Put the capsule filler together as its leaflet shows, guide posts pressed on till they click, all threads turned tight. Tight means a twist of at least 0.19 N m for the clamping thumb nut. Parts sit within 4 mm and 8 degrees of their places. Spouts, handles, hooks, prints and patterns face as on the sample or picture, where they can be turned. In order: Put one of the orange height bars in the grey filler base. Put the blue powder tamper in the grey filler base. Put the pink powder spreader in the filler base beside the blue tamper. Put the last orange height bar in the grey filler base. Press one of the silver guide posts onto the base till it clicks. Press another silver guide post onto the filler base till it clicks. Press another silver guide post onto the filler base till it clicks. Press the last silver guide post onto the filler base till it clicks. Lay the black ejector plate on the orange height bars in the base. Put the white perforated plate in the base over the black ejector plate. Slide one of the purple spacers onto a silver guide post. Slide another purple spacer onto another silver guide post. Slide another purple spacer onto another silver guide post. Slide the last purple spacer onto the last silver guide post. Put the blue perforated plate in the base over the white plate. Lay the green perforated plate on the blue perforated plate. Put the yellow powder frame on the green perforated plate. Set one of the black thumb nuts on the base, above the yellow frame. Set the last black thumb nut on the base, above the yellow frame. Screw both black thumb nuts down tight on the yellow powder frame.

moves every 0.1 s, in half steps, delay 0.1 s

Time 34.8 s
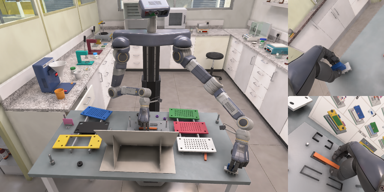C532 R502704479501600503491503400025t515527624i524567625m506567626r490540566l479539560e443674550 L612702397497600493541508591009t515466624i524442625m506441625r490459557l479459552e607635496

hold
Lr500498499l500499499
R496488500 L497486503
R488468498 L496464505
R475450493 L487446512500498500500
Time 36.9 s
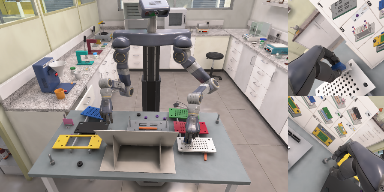C532 R437683475500600503509503400023t515528624i524566625m506565626r490540566l479539560e458675555 L555688437498600492520509598009t515466624i524442625m506441625r490457556l478458551e612654525

R395512519498490499500 L413500564500490500500
R396510522498494499500t500501500 L413500564500490500500t503483495
R397510524499496502500i500499500e441492499 L413500564500490500500
R397508526499500502500 L413500564501492498500
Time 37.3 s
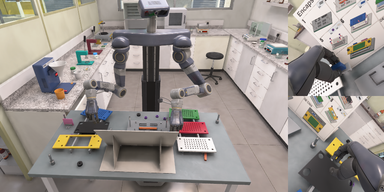C532 R414686479501600502516502401022t515529624i524566625m506565626r490540566l479539560e444674555 L535688451498600491512509599009t515466624i524442625m506441625r490457556l478458551e600662525

R398504529500504500500 L416502561501492498500
R397502530500506500500t500501500m500499500 L427506554500492500500
R398500533499510502500t500499500m501500500 L452522538500494500500e467512498
R401496536499514502500e458482497 L478532520e488506504
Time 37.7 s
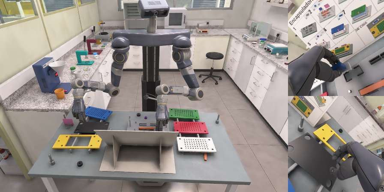C532 R391687485501600502513501401021t515530624i524565625m506565626r490540566l479539560e432670556 L518689463499600491506509599009t516466625i524442625m506441625r490457556l478458551e589667522

R403494537499516502500t500499500 L495522507
R404496535499516502500
R406496536499516502500t500501500m499500500
R415502533499514502500
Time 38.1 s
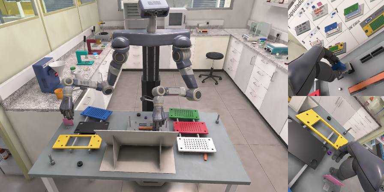C532 R369687493501600501501501400022t515529624i524565625m507565626r490540566l479539560e422665556 L516693464500600491505509599009t516466625i524442625m506441625r490457556l478458551e588667523

R445518522499510502500
R474528512499506502500
R494520504
hold
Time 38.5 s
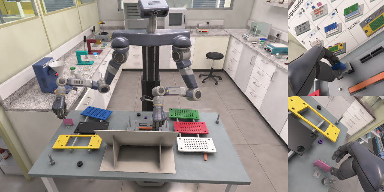C532 R358691497501600500495500400021t515529624i524565625m506565626r490540566l479539560e419664556 L516693464500600491505509599009t516466625i524442625m506441625r490457556l478458551e588667523

R504498501
R504498501500500500500
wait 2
R504496501 L503500503
R506496500 L506502502
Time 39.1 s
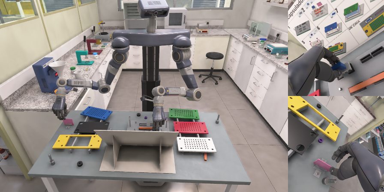C532 R358691496500600501494501400021t515529624i524565625m506565626r490540566l479539560e420664556 L516693464500600491506509599009t516466625i524442625m506441625r490457556l478458551e588667523

hold
hold
hold
L502500501502498501500
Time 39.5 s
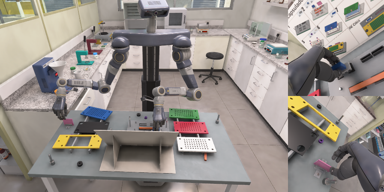C532 R359691496500600501494501400021t515529624i524565625m506565626r490540566l479539560e420664556 L517693464500600491506509599009t516466625i524442625m506441625r490457556l478458551e589667523

L503504499504494501500
L503508499506492502500
L504508500506494502500
L504506500
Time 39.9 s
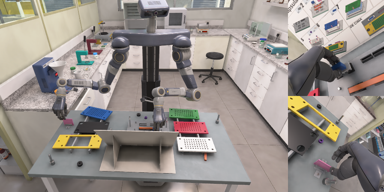C532 R358691496500600501494501400021t515529624i524565625m506565626r490540566l479539560e420664556 L517695463499600495501505600009t516466625i524442625m506441625r490457556l478458551e587668523

L504504500
L502504501
L501508503
L501510503
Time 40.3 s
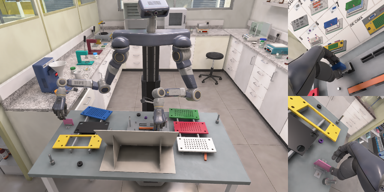C532 R358691496500600501494501400021t515529624i524565625m506565626r490540566l479539560e420664556 L517696463499600495501505600009t516466625i524442625m506441625r490457556l478458551e587668524

L501508503
L501506503
L504504501
hold
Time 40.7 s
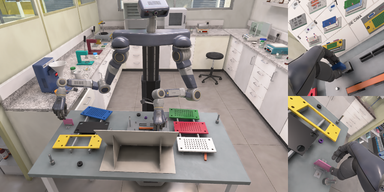C532 R358691496500600501494501400021t515529624i524565625m506565626r490540566l479539560e420664556 L517698463499600495501505600009t516465625i524442625m506441625r490457556l478458551e587668525

hold
hold
L502500501
hold
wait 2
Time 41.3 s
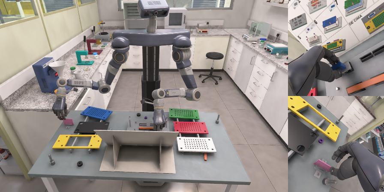C532 R358691496500600501494501400021t515529624i524565625m506565626r490540566l479539560e420664556 L517698463499600495501505600009t516465625i524442625m506441625r490457556l478458551e587668525

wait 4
R512508507 Lt502486495i498508497m500505498
R520520509500502500500 L501502503t501495498i499503499m500502499
R516528508 Lt500501500i500499500m500499500
R509530505 Lt500502500i500498500m500498500
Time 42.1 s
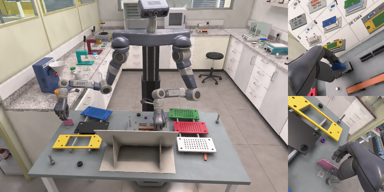C532 R361695497500600500494501400021t515529624i524565625m506565626r490540566l479539560e424666557 L517698463499600495501505600011t516467624i524441625m507440625r490457556l478458551e587668525

R505528504e515508488 Lt500503500i500497500m500497500
R502522501e512508485 L502502501t500504500i500496500m500496500
Lt500506500i500493500m500494500r500501502l500501501
R501502503 Lt500504500m500496501r500502506l501502505
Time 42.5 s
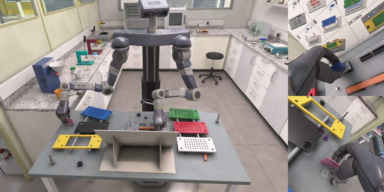C532 R361700497501600501494501400021t515529624i524565625m506565626r490540566l479539560e426668555 L517698463499600495501505600020t515471625i524437625m507436625r490457556l478458551e587668525

Li500497500r500501505l500502504
Rt500504500i500496500m500494500 Lr500501503
Lr500502503l501502503
Rt500504500i500495500m500494500 Lr500502504
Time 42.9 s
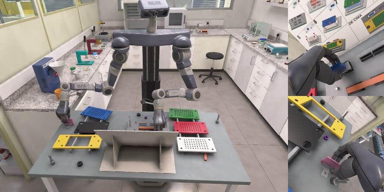C532 R361700498501600501494501400015t515532624i524562625m506561626r490540566l479539560e426668555 L517698463499600495501505600025t515473624i524434625m507434626r490460561l478461555e587668525

Rt500504500i500495500m500494499 Lr500501503l501501503
Rt500504500i500495500m500494500 Lr500500502
Rt500504500i500495500m500495500
Rt500504500i500495500m500495500 Lr500499501l500499501
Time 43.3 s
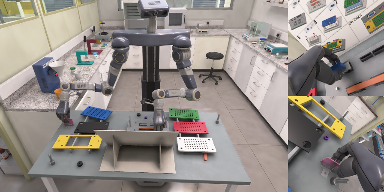C532 R361700498501600501494501400004t516536624i524556625m506554626r490540566l479539560e426668555 L517698463499600495501505600025t515473624i524434625m507434626r490461565l479462558e587668525

Rt499504500i500495500 Lr500499501
Rt500501500i500497500m500499499 Ll500499501
Rt500507498i499498499m500497498l500500499
Rt501513494i498496497m500494496r500500497l500500497
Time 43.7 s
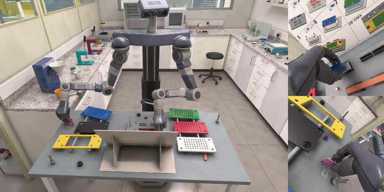C532 R361700497500600501494501400001t515537625i524553626m506553626r490540566l479539560e426668555 L517698463499600495501505600025t515473624i524434625m507434626r490460566l479461559e587668525

Rt502517493i498494497m499492496l501500497
Rr500500497
Ri498493498m499491496r500500497l501501498
Rl501500498
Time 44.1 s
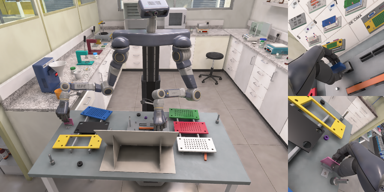C532 R361700497501600501494501400000t515540624i523553625m505553625r490540562l479540556e426668555 L517698463499600495501505600025t515473624i524434625m507434626r490460566l479461559e587668525

Rr500500497l500500498
Ri499493497r500500497l500500498
hold
Rr500501498l500501498
R501496503
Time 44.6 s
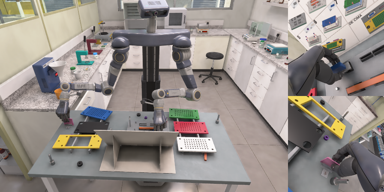C532 R361700497501600501494501400000t515539624i523552625m506552625r490540559l479540554e426668555 L517698463499600495501505600025t515473624i524434625m507434626r490460566l479461559e587668525

hold
R501498503r499501498l500501498
hold
hold
R503476503r500502499 L504478501500498500500
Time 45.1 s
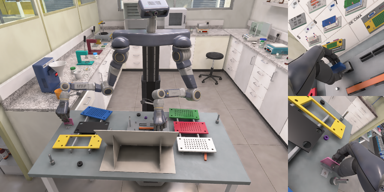C532 R361700498501600501494501400000t515539624i523552625m506552625r490541556l478542551e426668555 L517698463499600495501505600025t515473624i524434625m507434626r490460566l479461559e587668525

R508454501 L512460496500494500500
R527440495 L532466482500484500500
R554440488 L552480468502474501500
R577460481 L565494462502468501500
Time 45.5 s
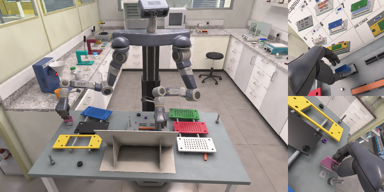C532 R365690497500600501493501400000t515539624i523553625m506552625r490543556l478542551e427668554 L521692460499600496492504600025t515473625i524434625m507434626r490460566l479461559e587668523

R594482477 L568504459500464500500e507494494
R600496477 L569506457500464500500
R600500477 L569506457502464501500m500499500
R599502475 L566506458502466501500
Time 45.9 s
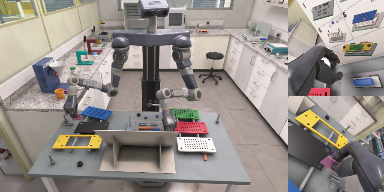C532 R385687492500600501493501400000t515539624i523553625m506552625r490543556l478542551e441673553 L536692451500600497466503594025t515473625i524434625m507434626r490460566l479461559e588667522

R599502475 L566506458500466500500
R598502476 L566506458500464500500
R600502477500498500500 L566506458500464500500e508486473
R600500477 L566506458500466500500
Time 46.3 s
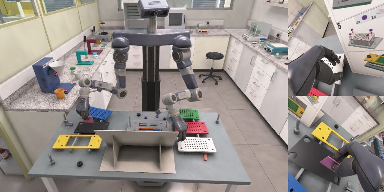C532 R407687486500600501494501400000t515539624i523553625m506552625r490543556l478542551e458675553 L551694441500600498442502582025t515473625i524434625m507433626r490460566l479461559e589665518

R598500476 L566506458500466500500
R598502476 L566506458500464500500
R598502476e566490518 L566506458502464501500i500499500
R598502476498500499500e561488520 L565506458502466501500
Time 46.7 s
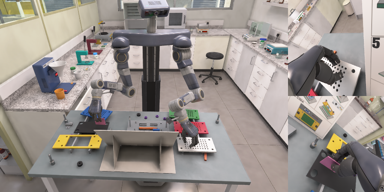C532 R429688480500600501494501400000t515539624i523553625m506552625r490543556l478542551e472674557 L566696432500600499422501563025t515473625i524434625m507433626r490460566l479461559e589661511

R597502474e549488524 L565504458501466498500
R599502475t501515494 L561504461501466498500
R596500476 L557504466500470500500
R596502478 L545504472500476500500
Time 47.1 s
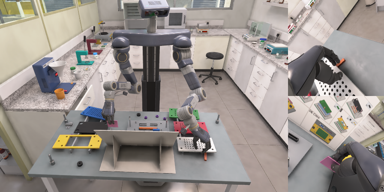C532 R451688475500600500494500400000t515539624i523553625m506552625r490543556l478542551e480672563 L580697422500600500409500541026t515473624i524433625m507433626r490460566l479461559e589656503

R597504478e503496514 L531502479500482500500
R598502476e494500504 L516498491
R596502476e482506491 L504498500498498499500
R591502478e483508483
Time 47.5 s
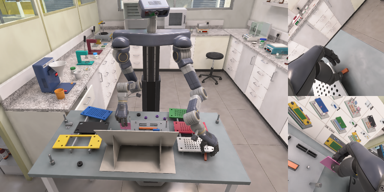C532 R472689469500600500494500400000t515539624i523553625m506552625r490543556l478542551e479671564 L586698418500600501405500531026t515473624i524433625m507433626r490460566l479461559e589654500

R582504481e501504479
R563506485498498499500
R544510491
R522506498
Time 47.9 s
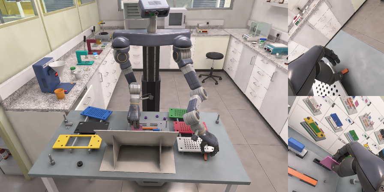C532 R488690465499600500495500400000t515539624i523553625m506552625r490543556l478542551e481672561 L586698418500600500405500531026t515473624i524433625m507433626r490460566l479461559e589654500

hold
R497500503500500500500
R497500503
hold
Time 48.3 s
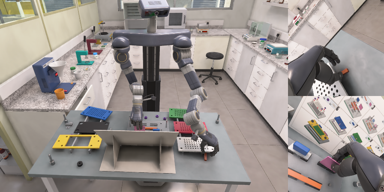C532 R490691464499600500495500400000t515539624i523553625m506552625r490543556l478542551e482671561 L586698418500600500405500531026t515473624i524433625m507433626r490460566l479461559e589654500

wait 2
R497500503 L497496501
hold
L497498503
hold
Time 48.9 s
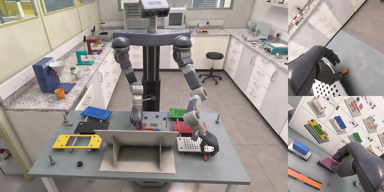C532 R490691464500600500495500400000t515539624i523553625m506552625r490543556l478542551e481671561 L586698418500600500405500531026t515473624i524433625m507433626r490460566l479461559e588654500

hold
hold
R499504504497498501500
R496506505493496502500
